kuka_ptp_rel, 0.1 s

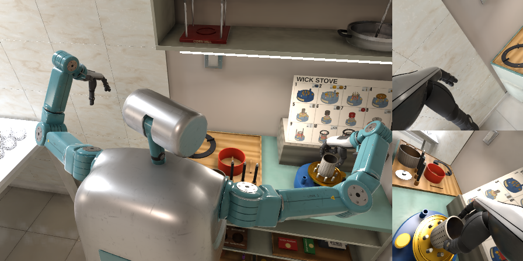R joints 76 68 -45 59 104 -89 -63, 515 -516 180, 0 0 -100, 62 79 0, 34, tips 15 12 124, 15 78 125, 6 45 64. L joints 68 67 -2 107 74 -115 18, 432 449 357, 0 0 -100, -100 0 0, 96, tips 15 12 123, 21 -106 124, 4 -106 125. Torso joints 270. Base. Camera -368 -271 940, 74 26 -62, 32 -95 -2

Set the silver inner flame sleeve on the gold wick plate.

R: PTP_REL {A1 -0.40, A2 0.03, A3 0.02, A4 0.09, A5 0.11, A6 0.33, A7 -0.12}
R: GRIP(18.9)
